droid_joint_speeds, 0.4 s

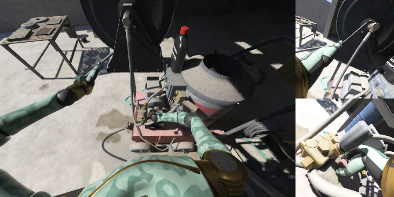R joints 54 25 81 74 18 53 -88, 453 -120 534, 0 0 -100, 99 -13 0, 32, tips 13 17 105, 19 61 105, 4 62 106. L joints 117 48 59 103 28 12 -21, 521 64 933, 25 -91 -34, -97 -26 0, 24, tips 47 -87 62, 22 -120 81, 3 -129 86. Torso joints 520. Head -14 54. Camera 127 -17 1250, 56 -14 -82, -25 -97 0

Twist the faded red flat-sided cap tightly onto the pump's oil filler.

[0.44, 0.15, -0.73, -0.23, 0.71, -1.48, -1.35, 0.58, 0.000, 0.000, 0.000, -0.003, 0.004, 0.000, 0.000, 0.000, 0.000, 0.00, 0.00, 0.00, 0.00, 0.00, 0.00, 0.00, 0.70, 0.000, 0.000, 0.000, 0.000, 0.000, 0.000, 0.000, 0.000, 0.000, 0.000, 0.00, 0.00]
